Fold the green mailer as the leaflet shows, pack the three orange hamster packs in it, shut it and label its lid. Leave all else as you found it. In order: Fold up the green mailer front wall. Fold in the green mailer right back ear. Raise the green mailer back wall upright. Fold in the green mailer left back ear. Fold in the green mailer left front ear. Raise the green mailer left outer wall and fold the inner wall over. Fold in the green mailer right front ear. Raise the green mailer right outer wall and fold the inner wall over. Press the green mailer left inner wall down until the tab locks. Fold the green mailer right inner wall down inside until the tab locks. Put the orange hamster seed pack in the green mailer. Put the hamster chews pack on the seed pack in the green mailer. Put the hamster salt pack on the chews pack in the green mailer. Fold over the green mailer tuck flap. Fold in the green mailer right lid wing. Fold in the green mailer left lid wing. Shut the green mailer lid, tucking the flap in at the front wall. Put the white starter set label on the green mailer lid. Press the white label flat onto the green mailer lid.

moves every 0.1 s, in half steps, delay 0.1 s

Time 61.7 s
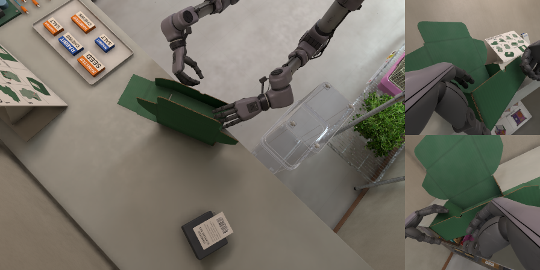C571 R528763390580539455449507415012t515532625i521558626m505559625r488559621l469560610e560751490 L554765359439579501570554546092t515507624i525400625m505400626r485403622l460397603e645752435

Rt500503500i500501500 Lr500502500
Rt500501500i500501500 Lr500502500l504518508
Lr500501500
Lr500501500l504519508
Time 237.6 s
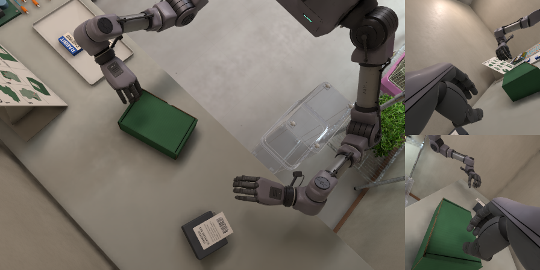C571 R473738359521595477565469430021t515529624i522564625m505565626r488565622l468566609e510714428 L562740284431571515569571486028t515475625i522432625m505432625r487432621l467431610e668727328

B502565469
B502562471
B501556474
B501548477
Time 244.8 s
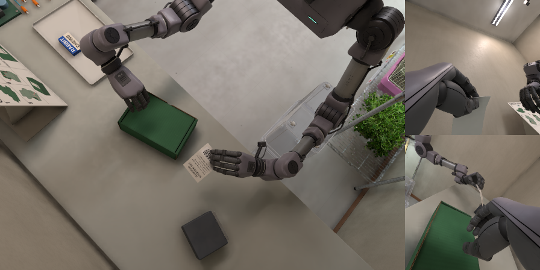C571 R476738355522595479569469435021t515529624i522564625m505565626r488565622l468566609e510714425 L537728309403519518522595520000t515456623i521444625m505445624r489449621l471447609e650745353

B499430542
B499433541
B499436539
B499438537
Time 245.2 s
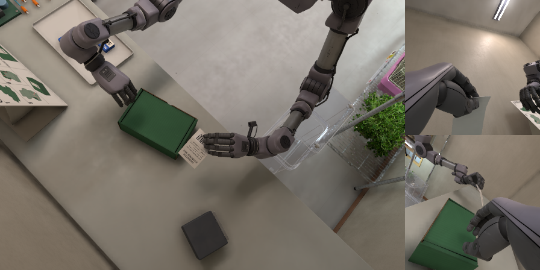C571 R465738359525595482577469444021t515529624i522564625m505565626r488565622l468566609e491714432 L532728321402519505519595523000t515456623i521444625m505445624r489449621l471447609e638745379

B499442534
B499449531
B499455528
B499463523
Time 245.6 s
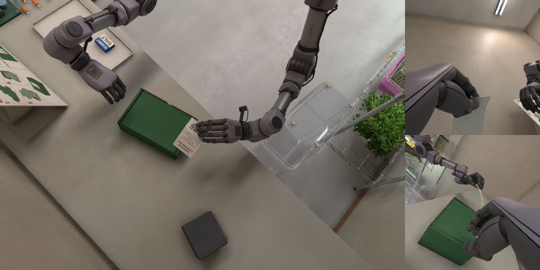C571 R456738361527595485582469452021t515529624i522564625m505565626r488565622l468566609e474714437 L526728330402518495517595525000t515456623i521444625m505445624r489449621l471447609e626745400

B499470518
B499478513
Lt501495498i499508497 B499487507
hold
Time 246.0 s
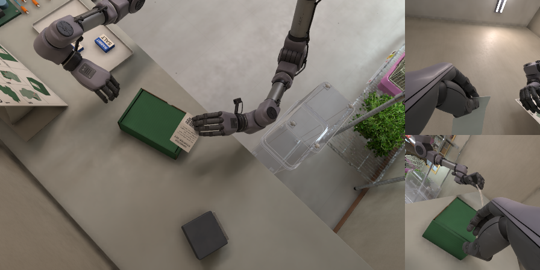C571 R452738362527595486585469457021t515529624i522564625m505565626r488565622l468566609e464714439 L523728335402518490515595526000t515456623i521444625m505445624r489449621l471447609e618745410

hold
hold
Li500506498
hold
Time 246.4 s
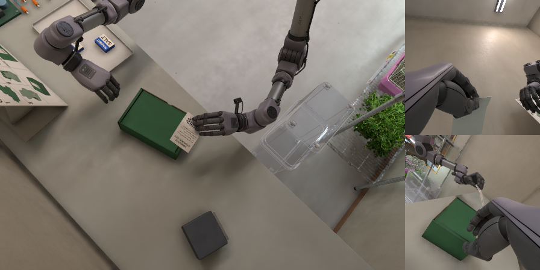C571 R452738361527595486585469457021t515529624i522564625m505565626r488565622l468566609e463714439 L524728335402519490516595526000t515457623i521446625m505445624r489449621l471447609e618745411

hold
hold
R521500485500500497500 L475504517501498498500
R543498469496502495500 L447510535502494497500
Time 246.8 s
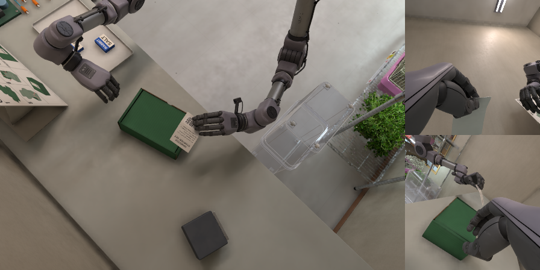C571 R452738361528595486585469457021t515528624i522564625m505565626r488565622l468566609e463714439 L523728335402519490516595526000t515457623i521445625m505445624r489449621l471447609e618745411

R562498456496502492500 L422516552504492495500
R572500446496502492500 L410520558505492494500
R580500440 L410528558505492494500
R577504440 L420536550503492492500
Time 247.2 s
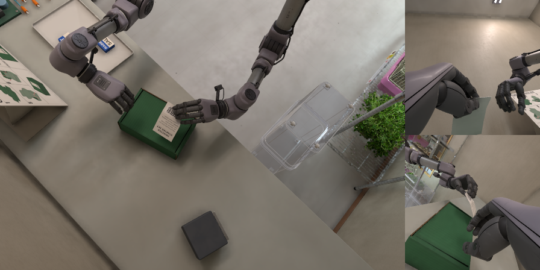C571 R467737351533593483582463457021t515528624i522564625m505565626r488565622l468566609e471714434 L505732346404523485517594530000t515457623i521445625m505445624r489449621l471447609e601750425

R577516440498500499500 L443546537499496492500
R572530444 L465552524495500494500
R561534451 L483550510494502495500
R546532462 L492542504495504496500
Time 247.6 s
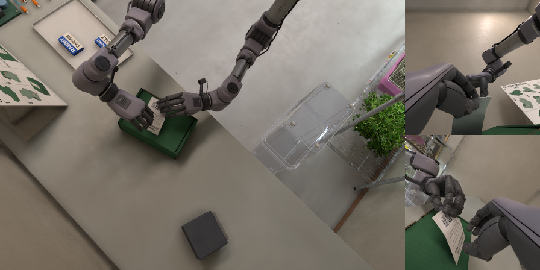C571 R483742338533593483582462457021t515529624i522564625m505565626r488565622l468566609e481710426 L494743353405527482521593529000t515457623i521445625m505445624r489449621l471447609e588750435

R520534480 L499524502497502498500
R504536495 L499508502
R499532502
R500524500 L500500500
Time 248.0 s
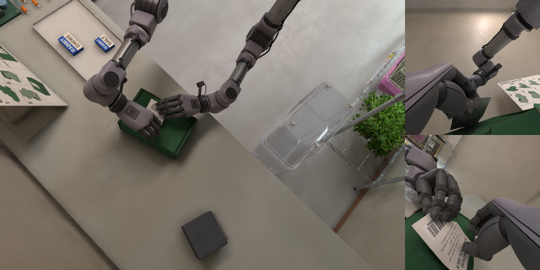C571 R487749335533593483582463457021t515529624i522564625m505565626r488565622l468566609e483705423 L493747354405528483523594526000t515457623i521445625m505445624r489449621l471447609e588750434

R501516498
R500512500 Lt502493498m500501500r500499500
R502510501
R503510502
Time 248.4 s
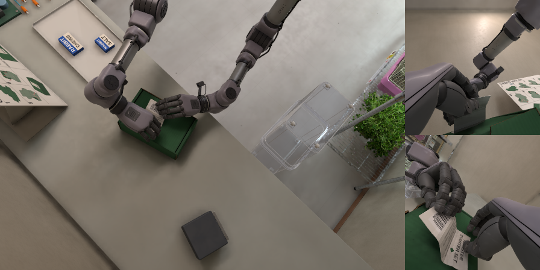C571 R487752334533593482582463457018t516531624i522564625m505565626r488565622l468566609e483704422 L493747354405528483523594527000t515457624i521445625m505445624r489449620l471447609e588750434

hold
Rt499496501
R503508502t498495501
Rt498494501
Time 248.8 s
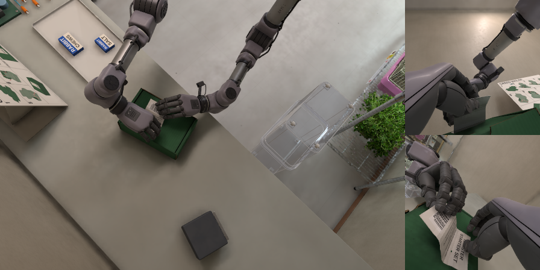C571 R487752334533593482582463457017t516532623i522564625m505565626r488565622l468566609e483704422 L493747354405528483523594527000t515457624i521445625m505445625r489448621l471447609e588750434

Rt498493502
Lt501493498m500502499r500499500
Rt498492502 Lt501496499i500503499m500501500
R503510502t498491502 Lt500500499i500501500m500499500r500501500
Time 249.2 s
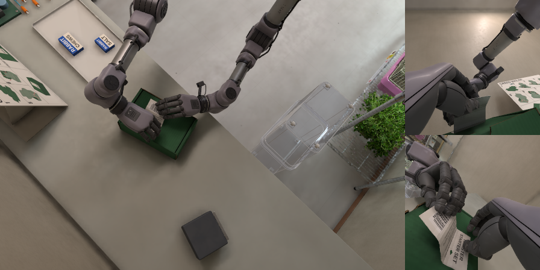C571 R487752334533593482582463457018t516532624i522564625m505565626r488565622l468566609e483704422 L493747354405528483523594527000t515457624i521445625m505446624r489448621l471447609e588750434

R503512502 Lt500501500i500499500r500500501l500499500
Rt497490502 Lt500501500r500499500
R505514504 Lt500501500i500499500m500498500r500498500l500498500
Rt496489501 Lt500502500i500498500m500498500r500498500l500498500
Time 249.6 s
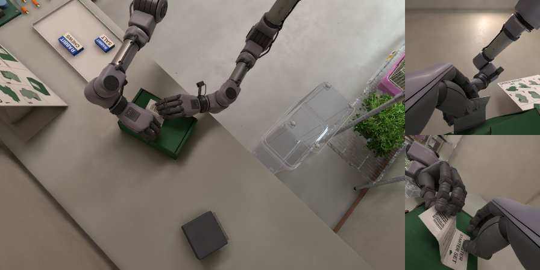C571 R487752334533593482582463457018t516532624i522564625m505565626r488565622l468566609e483704422 L493747354405528483523594526000t515458624i521444625m505445624r489447621l471447609e588750434

Rt496488501 Lt500506500i500495500m500495500r500495500l499495500
Lt500512500i501492500m500492500r499491500l498491500
Rt496488502 Lt500513500i501494500m500494501r499491500l498491500
Rt496487502 Lt500511500i500497500
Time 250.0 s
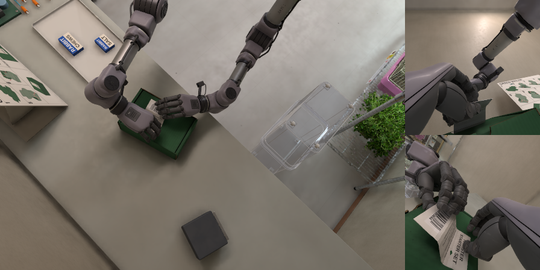C571 R487752334533593482582463457018t516531623i522564625m505565626r488565622l468566609e483704422 L493747354405528483523594526014t516467624i522438625m505438624r488440621l469439609e588750434

Lt499507500r500498501
Rt496486502
hold
Rt496486503 Lt499499501
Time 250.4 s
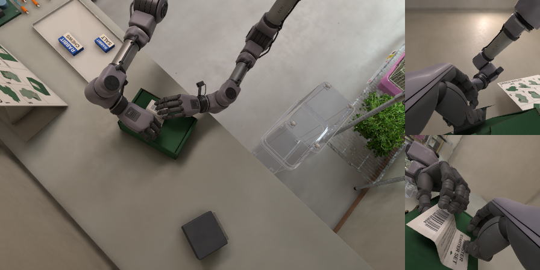C571 R487752334533593482582463457019t515531623i522564625m505565626r488565622l468566609e483704422 L493747354405528483523594526025t516476624i522436625m505436625r488436622l468435609e588750434

Rt496485503 L504500501t499498501
Lt499496500
Lt499496500
Rt496484502 Lt499496500
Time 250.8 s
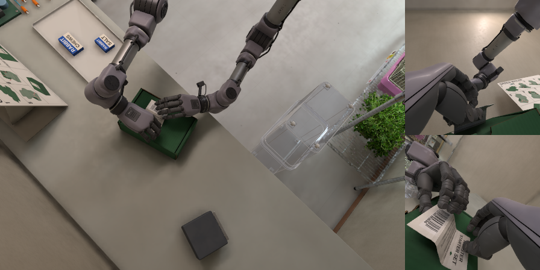C571 R487752334533593482582463457019t515531624i522564625m505565626r488565622l468566609e483704422 L494747354405528483523594526022t515473625i522436625m505436625r488436622l468435609e589750434

Lt499497500
hold
Rt495484501
Rt495483501 L502502504
